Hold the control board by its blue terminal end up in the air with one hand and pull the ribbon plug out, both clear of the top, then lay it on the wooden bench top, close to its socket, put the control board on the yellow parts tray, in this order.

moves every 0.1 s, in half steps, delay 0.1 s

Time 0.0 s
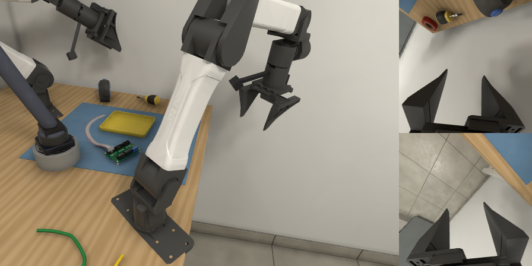C532 R546585401498600501430498572075 L438568481573551545439519577075

hold
R487500500
R466498504501500498500
R432504501500500500500
R393510501495498503500
R368510504495496506500
R357512505495496509500
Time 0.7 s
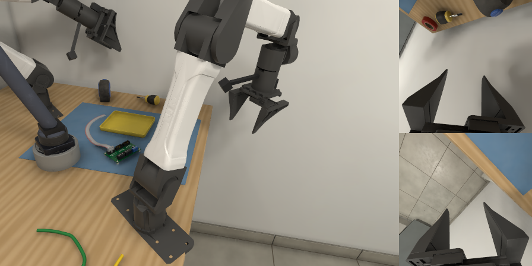C532 R534588400494600496428498569075 L438568481573551545439519577075

R355516504494498511500
R355520501493500512500
R352520501493500512500
R348518500493500512500
R346522499489502514500
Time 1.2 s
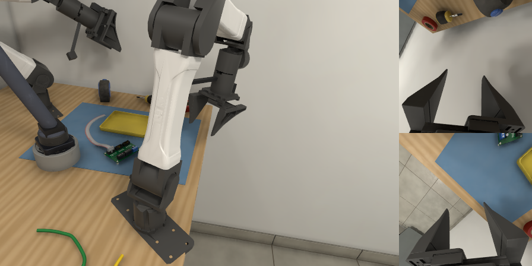C532 R507593398487598485423500563075 L438568481573551545439519577075

R346530496485502516500
R344534495482504516500
R344534495482504516500
R354538495483506515500
R367544495
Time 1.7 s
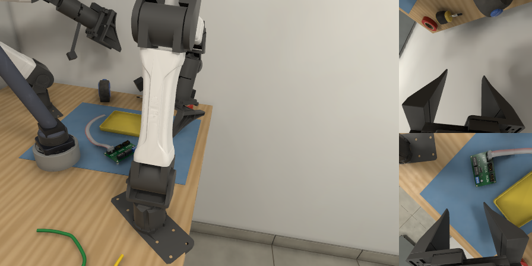C532 R480597397481595474419500558075 L438568481573551545439519577075

R391546494490510510500
R413542496
R439534502496512505500
R461526504
hold
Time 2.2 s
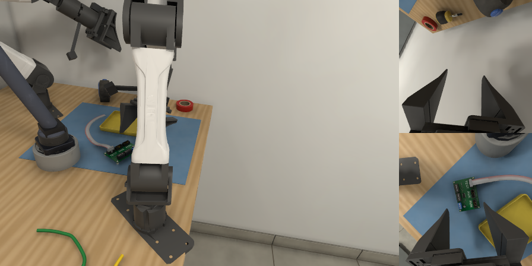C532 R466602396478593471420500559075 L438568481573551545439519577075

hold
R489516501496504502500
R495526509498494499500
R501536514500486497500
R502552507498484496500
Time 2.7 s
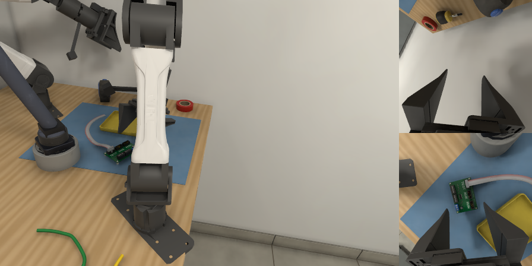C532 R465603396478593470420501560075 L438568481573551545439519577075

R506562499498486496495
R505558497
R506554492
R505544491
hold
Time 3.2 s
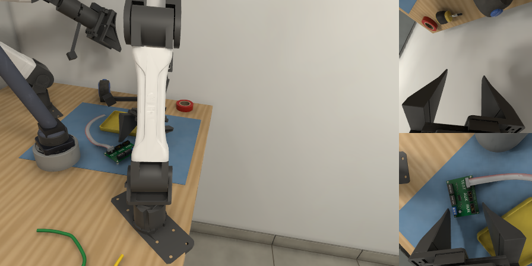C532 R465610396480593468418502557070 L438568481573551545439519577075

R503524500500494497500
hold
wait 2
R503524500500494497460
R503524500500494497460
R507522495498494496460
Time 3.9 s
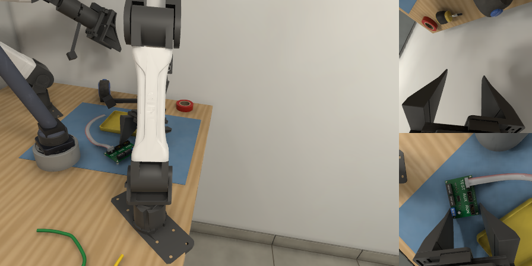C532 R465611396479593469418500557055 L438568481573551545439519577075

R507522495497494495490
R508502496499494494490 L502500494496498502460
R508468499501496496490 L504502485487494507460
R510440500503502497500 L510504469476490514466
R510416500503512500500 L516504451464486519500
R517410498503524503500 L519502438458480523500
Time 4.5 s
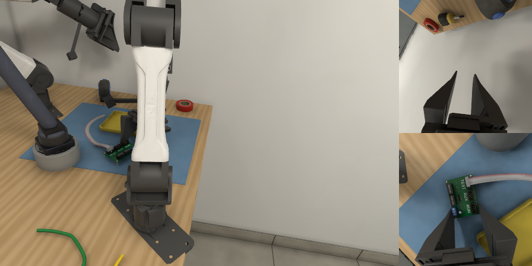C532 R465609396479593468418501557054 L440569479572556541439522576034

R526422487499534502500 L517510434453476526500
R533442478493540502500 L515518427448476530500
R535458476492544504500 L515518422445476530500
R532466477493544505500 L517514416443478529500
R530470478493544505500 L519514413440478529500
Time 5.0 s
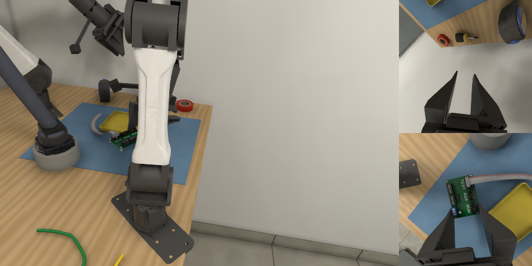C532 R471599396475593475430500571054 L447569466562574527432533566034

R528470484496542505500 L521514411442478530500
R529470487499542504500 L522514410439478531500
R529472487499542504500 L523512405439480531500
R529470487499544504500 L521508404438480529500
R529472490499544504500 L523504402439480531500
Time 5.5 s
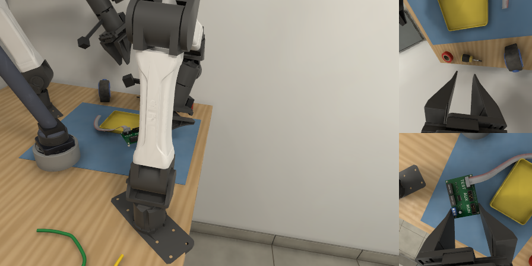C532 R479596395469594482449500586054 L452573453547588508421538548034

R529472490498542506500 L523502402440480529500
R527474489499542507500 L524500401440482529500
R527474489499542507500 L524498401439482528500
R524474489499540507500 L534496401439482525500
R522474489501538506500 L547492404440482521500
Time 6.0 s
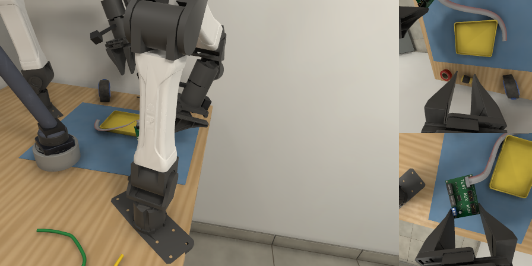C532 R487593396466594492471498596054 L458575438533593485411536528034

R516476490499532507500 L554490405439484518500
R510480490498528506500 L553490406439484518500
R503484490498520506500 L551488405440484521500
L554486405438484519500
L551490405440484521500
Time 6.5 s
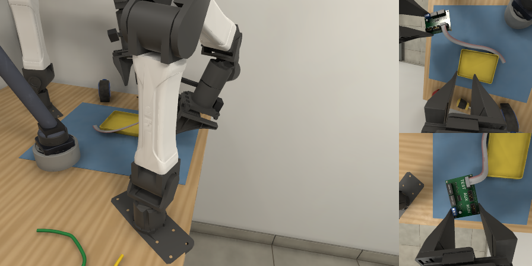C532 R492592396465594498486497599054 L463577424522589459405528510034

R489488491499508507500 L544498407440484523500
R488488490 L542502408440484526500
L540502406440484526500
L539504411440484526500
L537504417444486524500
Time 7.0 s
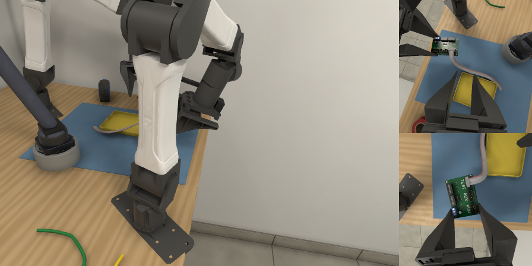C532 R492591396465594498487497599054 L470578410514575436401515495034

L532504428451488522500
L529502441459490518500
L524502455466492514500
L515502469
hold
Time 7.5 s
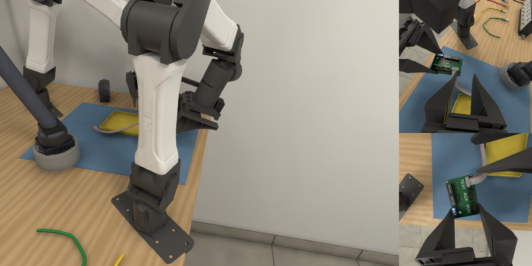C532 R492591396465594498487497599054 L474578400512561421401502487034

hold
hold
L513506487492502501497
L524502483491502498500
L536506475488502498500
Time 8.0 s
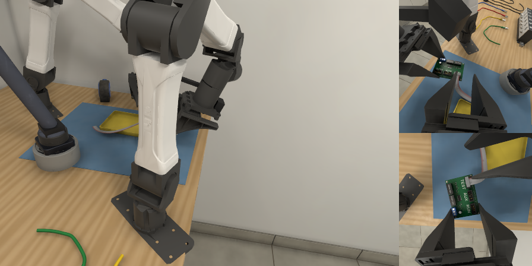C532 R492591396465594498487497599054 L476577399513557419401501485031

L544510468487502497500
L538518469487502497500
L525530476487502500500
L513532484
L507530488
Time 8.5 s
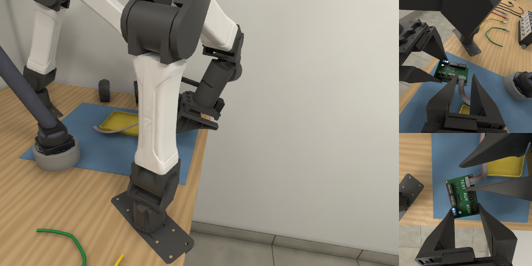C532 R492591396465594498487497599054 L480582396512555417401499485031

hold
L498522490
hold
hold
L495520496502504504500
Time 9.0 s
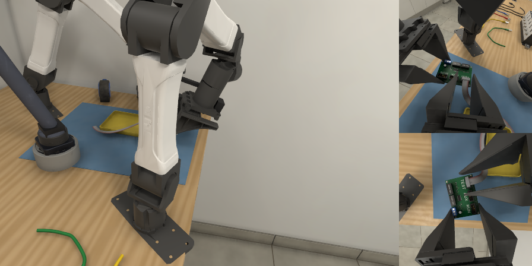C532 R492591396465594498487497599054 L481583396513553416401501485031

L494522498507506503500
L493524499
L493522499507506503500
hold
hold
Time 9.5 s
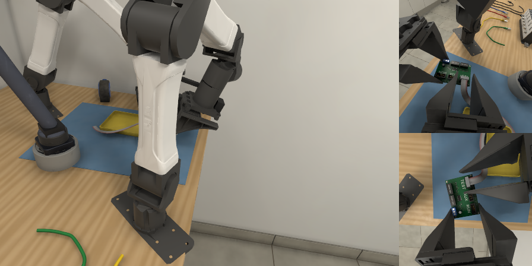C532 R492591396465594498487497599054 L480584396512554417401501487031

L503516500506502502469
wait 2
L501516498506502505500
R495492491499504502500 L501512498505502504500
R505502497499502494500 L503484497498502493500
R519512502500498487500 L501454496491504480500
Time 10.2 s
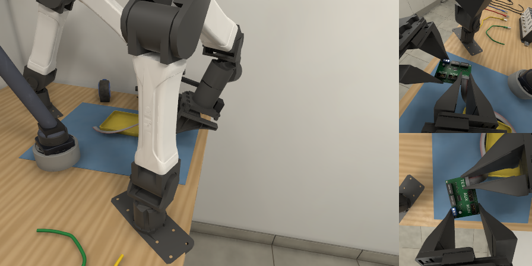C532 R492591396464593498488497599054 L480584396512554417401502488016

R523518503500498484500 L498442493488504467500
R527522504501498483500 L498438490487506459500
R526520503500498484500 L495436491488506457500
hold
R524520502 L499444492485506483500
L502450491482506503500
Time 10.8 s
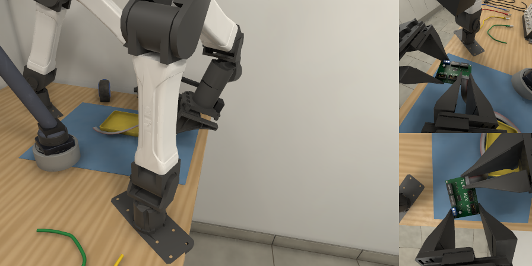C532 R492592396465594498487497599054 L480583396517553417401511487016

L505452491479506519500
L508452491478506531500
L507452488479506529500
R524520502500498484500 L504450488479506516500
L499446489483506492500
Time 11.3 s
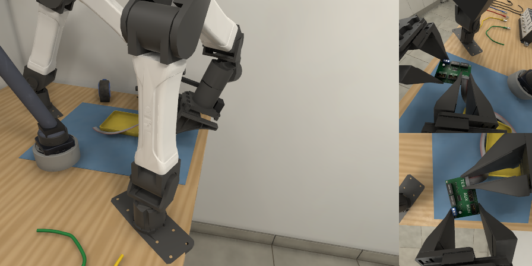C532 R492592396465594498487498599054 L480583396510554416401499487016

L496442489487506471500
L493440489488506457500
L490440490490506446500
L490440490489506450500
L493444489488506464500
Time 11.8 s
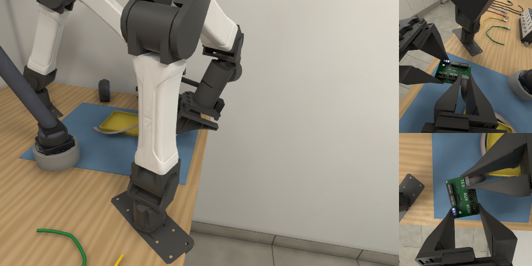C532 R492592396466594498487497599054 L480583396515553416401508487016

L498450490484506487500
L502454491481506508500
L503454493478506524500
L506454492478506534500
L506458489478506531500
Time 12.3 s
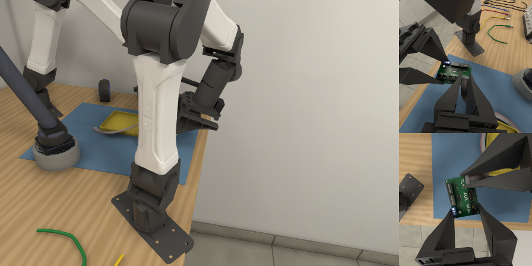C532 R493592396466594498487498599054 L480581396515551415401509487016

hold
hold
hold
hold
hold
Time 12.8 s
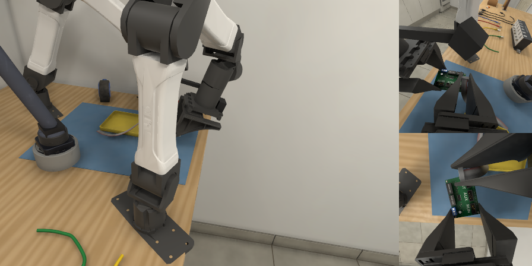C532 R494593396470595498486498599054 L481577395510547412401500489016

R511502499497498497500 L483500492498502499500
R516498500496498499500 L465500482504504488500
R523498503 L427518466514512489500
R531498507496496499500 L394530453523520490500
R532498508 L389532443534526486500
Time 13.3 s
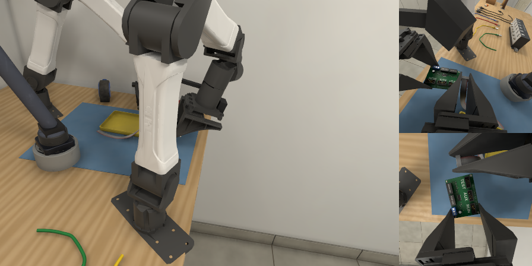C532 R496593396470595497486498599054 L473581392505550413400498493016

R526498506 L399538447543526486500
L409544460550520489500
L414550469555514496500
L415552478557510497500
L424554480558510495500
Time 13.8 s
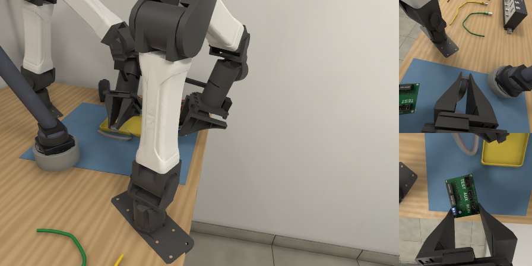C532 R498593398470595497485498599054 L456586381497568427401505509016

L448566466555510493500
L476578447548510488500
L496588438539510490500
L516596433528508494500
L532588441518504494500
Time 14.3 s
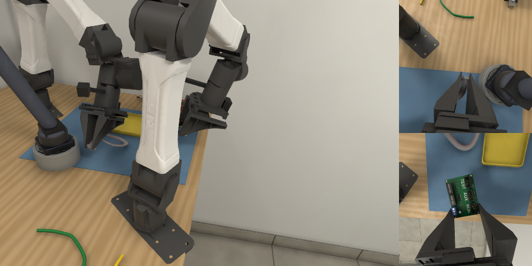C532 R498593397470595497485498599054 L447598371491584446402503521016

L536570449509502492500
L530544457501502493500
L523522459494504495500
L521510465
hold
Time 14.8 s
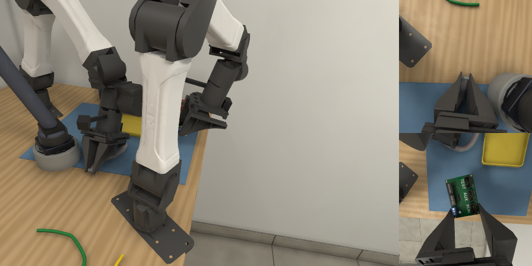C532 R498593397470595497485498599054 L449607365490585449403502524016

hold
hold
L508506481494500498518
hold
hold
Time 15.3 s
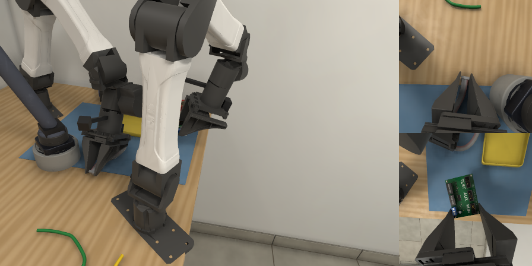C532 R498593397470595497485498599054 L450607364490585448403504524034

L505506484
R506498502496500499500 L503502487
R491500524500502500500 L498474490
R472502547503506503500 L494440495499500502500
R446504567505508504500 L491410498
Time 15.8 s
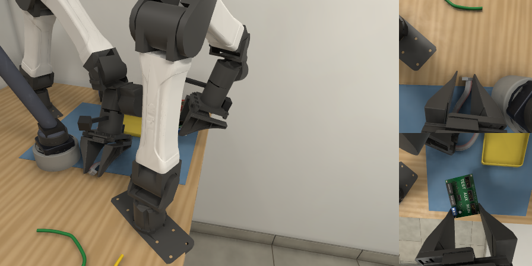C532 R497593398470595497485499599054 L450607364491585448403504524034

R424508585505510504500 L488382498
R410508595505512507500 L490364497
R405508598505516507500 L488368498
R404508600504518508500 L484392500
R404506600504520508500 L479418504
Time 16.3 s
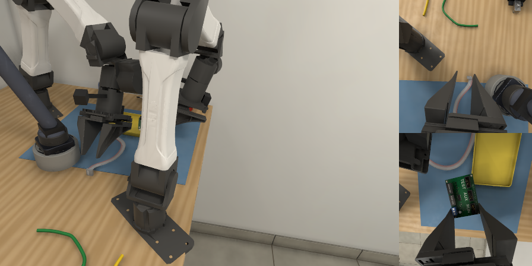C532 R482595409469595496485499599054 L451589364493584446403507523034

R401508600502520507500 L476444504
R401512600502520507500 L479460504
R409520591502518507500
R424528578502518507500
R448538551499516507500
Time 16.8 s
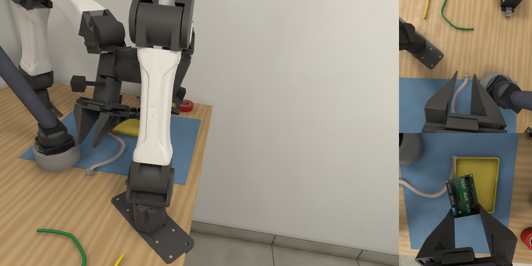C532 R466599422467594497491500600054 L449586365490585449403503524034

R470544527497512507500
R483536515
R488528508498506506500
R489522501496504505500
R490518500
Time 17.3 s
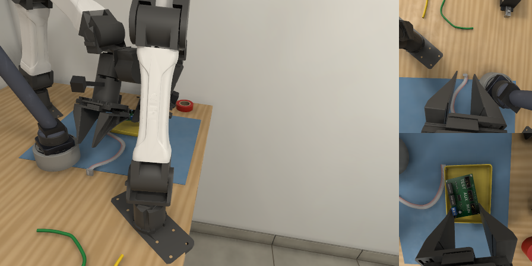C532 R463603425466594498495500600054 L449586365489585449403502524034

R490518500
R487528497496504505500
R483540496495506506500
R481552495493508505500
R480556496495510506500
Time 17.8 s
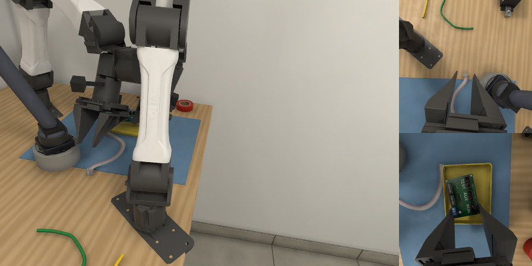C532 R463605425466594498497501600054 L449586365489585449403502524034

R482550501495510506500
R482540503
R485530506
hold
hold
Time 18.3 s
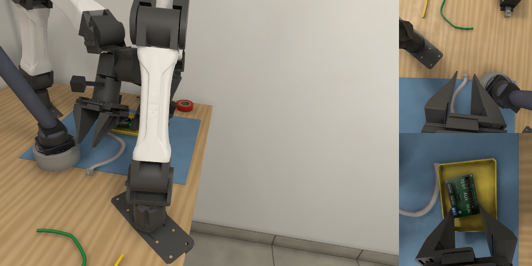C532 R462610425465594498500502600054 L449586365490585449403502524034

hold
R488520498496502505514
hold
hold
R490520497
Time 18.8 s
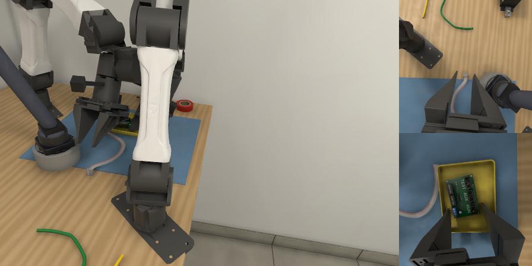C532 R461610425465594499500501600068 L449586365490585449403502524034

R490514497497502503500
R492480501500502503500
R492442504503502503507
R493410502
R493382502
R492366504
R491370495
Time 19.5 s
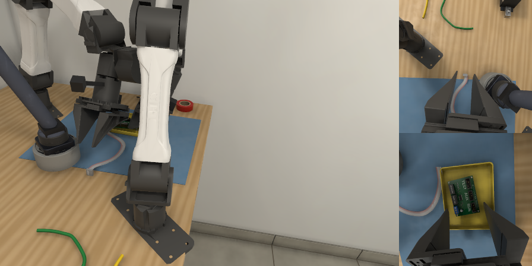C532 R461602426465594500501501600075 L449586365490585449403502524034

R490392484
R489414478496500502500
R491436480
hold
hold
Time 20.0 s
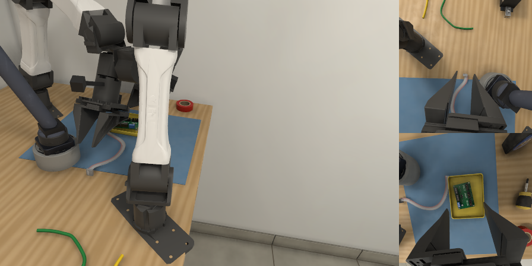C532 R461589426465594500501500600075 L449586365490585449403502524034

hold
hold
hold
hold
hold
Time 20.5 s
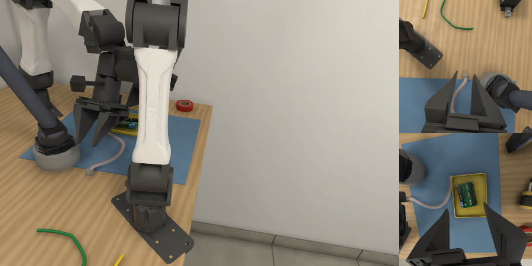C532 R461588425465594498501502600075 L449586365490585449403502524034

hold
hold
hold
hold
hold
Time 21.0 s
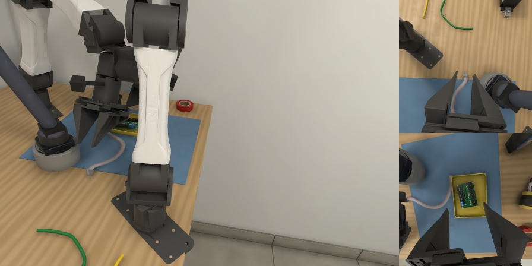C532 R461588425465594498501502600075 L449586365490585449403502524034

hold
hold
hold
hold
hold
hold
L494468495
done
